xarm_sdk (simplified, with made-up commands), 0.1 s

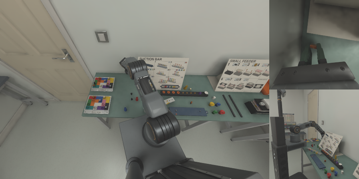R 650 -39 37, 0 -39 -92, -100 1 0, 18. Base. Camera 7 145 785, 52 -16 -84, -30 -95 0
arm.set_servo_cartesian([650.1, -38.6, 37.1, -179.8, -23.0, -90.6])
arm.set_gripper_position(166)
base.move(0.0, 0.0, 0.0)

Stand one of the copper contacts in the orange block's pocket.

arm.set_servo_cartesian([638.1, -11.8, 63.0, -179.8, -23.0, -84.6])
arm.set_gripper_position(3)
base.move(-0.1, 0.0, 0.0)
